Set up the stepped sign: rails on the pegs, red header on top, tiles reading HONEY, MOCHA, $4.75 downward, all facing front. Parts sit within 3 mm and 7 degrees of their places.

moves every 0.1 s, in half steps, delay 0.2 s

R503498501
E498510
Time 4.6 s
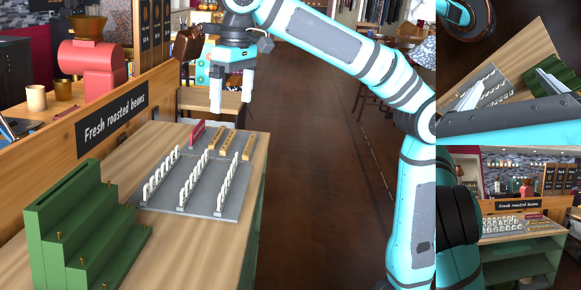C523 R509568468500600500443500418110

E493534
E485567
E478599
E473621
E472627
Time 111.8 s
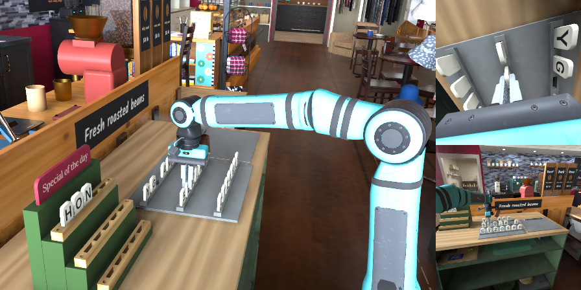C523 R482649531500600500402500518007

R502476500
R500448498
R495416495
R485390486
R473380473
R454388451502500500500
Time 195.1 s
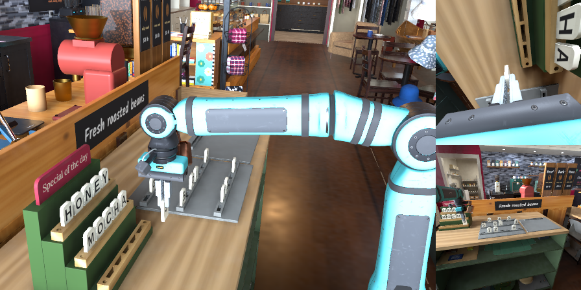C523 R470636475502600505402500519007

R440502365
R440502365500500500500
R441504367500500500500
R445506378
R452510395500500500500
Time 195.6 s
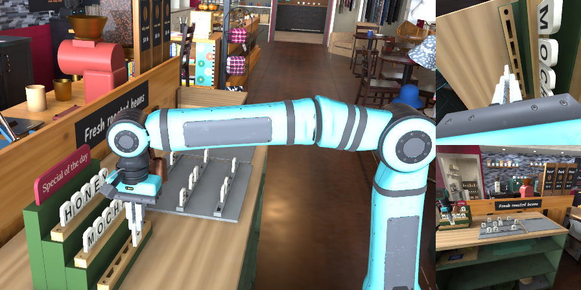C523 R457636448501600507402500518007

R466512421
R477514447
R490512471
hold
hold
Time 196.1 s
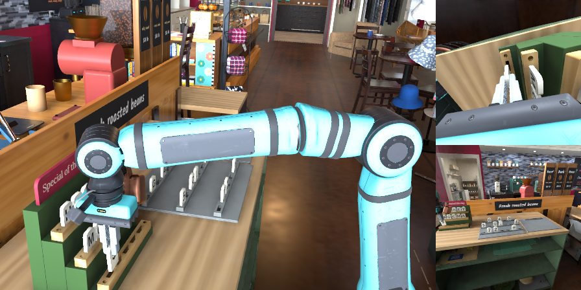C523 R449639431502600507402500518007

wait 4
R502496502
R503496504
hold
hold
hold
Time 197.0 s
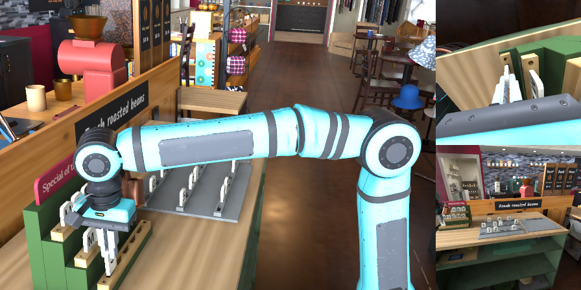C523 R449640430501600507402500518007

hold
R504500499
R502504500500500502500
R502506500503500504500
R502506500
R502506500498500502500
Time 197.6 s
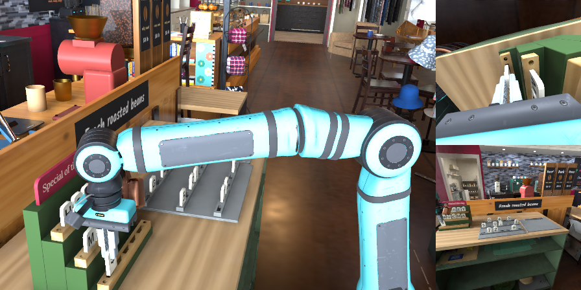C523 R449640430501600507402500518007

R502506502492500502500
R503506505486500503500
R503508505486500503500
R505510505
R504512501
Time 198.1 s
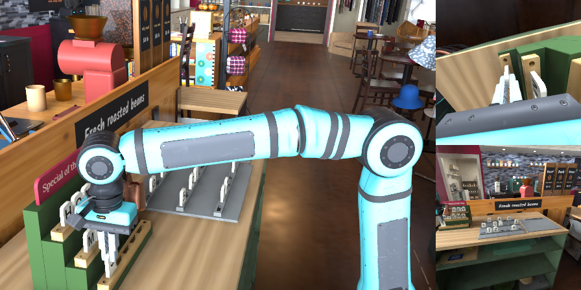C523 R449642430500600503402499518007

R504510499
hold
hold
hold
R502498502500500500513
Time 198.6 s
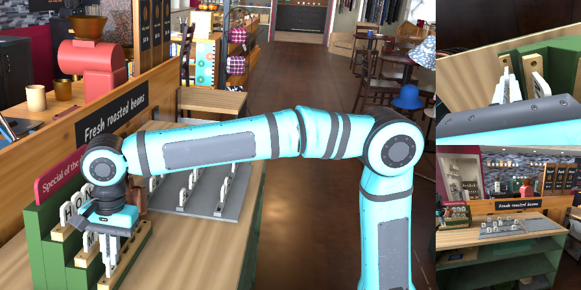C523 R449645430499600501402499518007

hold
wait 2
R502496500
R504484499
R504470499
R506454509
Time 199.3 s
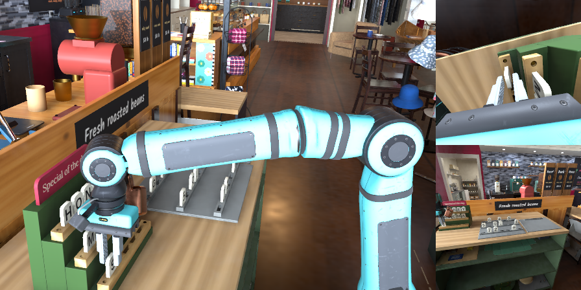C523 R449645431499600501402499518020

R508446523
R517446556
R523450591
R529460621
R530472637
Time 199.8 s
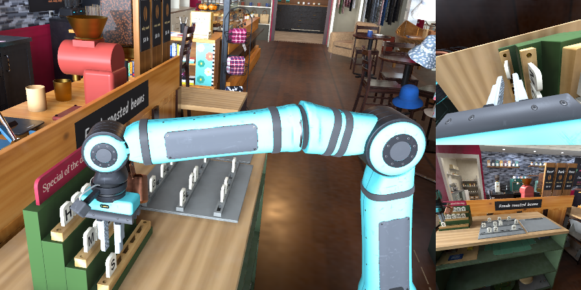C523 R450637433499600501402499518020

R529486643
R527492647
R526498650
R524502650
R520508651
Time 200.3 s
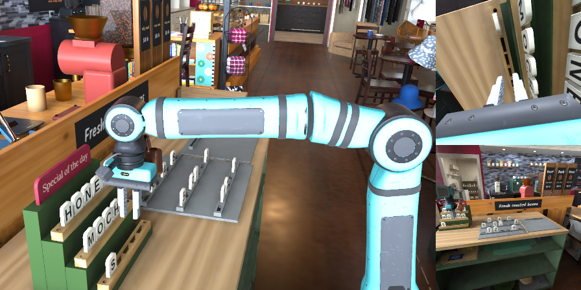C523 R455632459499600500402499518020

R518512651502500498500
R516514652
R514514652
R513514650
R511516650500500500500
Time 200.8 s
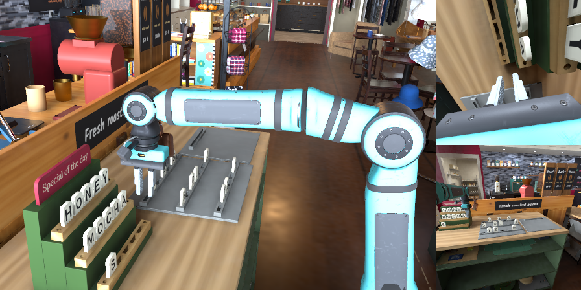C523 R458634489499600500402499518020

R510518651
R507518651
R505518652
R505516652
R503516652
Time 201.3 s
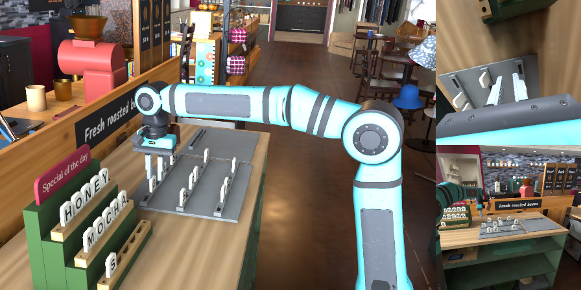C523 R460637519500600499402500518020

R503514650
R501514640
R502512624
R501512595
R502510567
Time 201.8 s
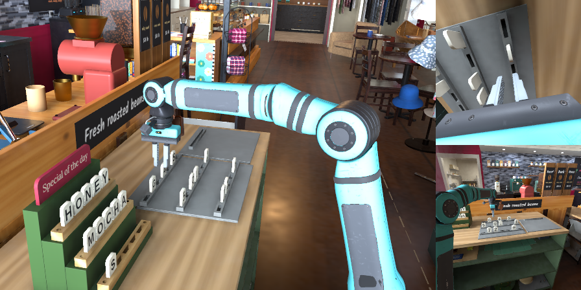C523 R460640549500600499402500518020

R501506538
hold
hold
hold
hold
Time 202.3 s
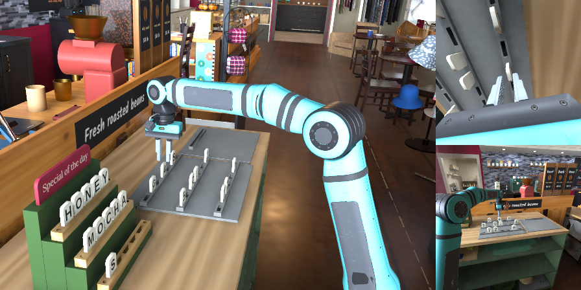C523 R460643562500600500402500518020

hold
hold
hold
R499498496
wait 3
R502510498
R502522498
R500530498
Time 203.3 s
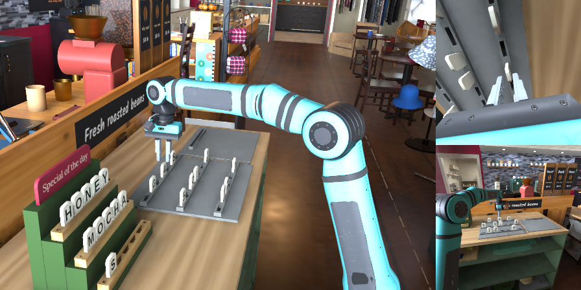C523 R460643562500600500402500518020

R500528498
R500522498
R502514498
hold
hold
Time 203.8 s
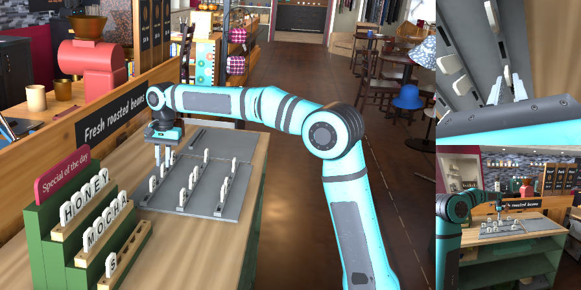C523 R459648562500600500402500518020

hold
R502498500500500500480
hold
hold
hold
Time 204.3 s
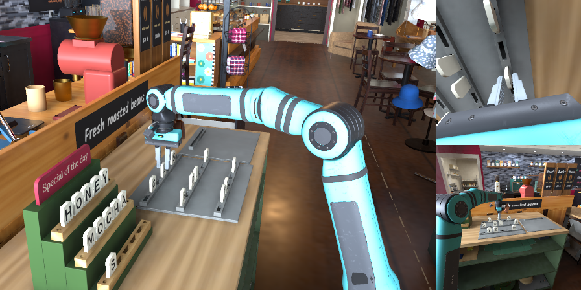C523 R460649562500600500402500518008

R502490498
R502476498
R504460489
R509452474
R514452445
R520456409502500500500
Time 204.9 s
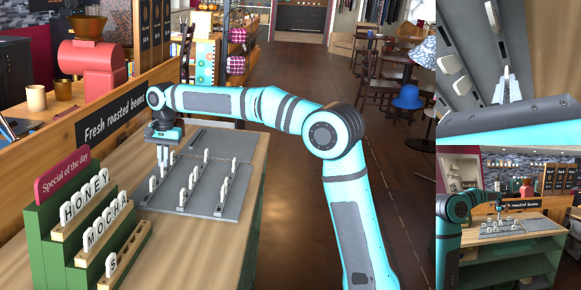C523 R460647562500600500402500518007

R520466376
R519474358
R511480350502500500500
R504486349
R500488347502500500500
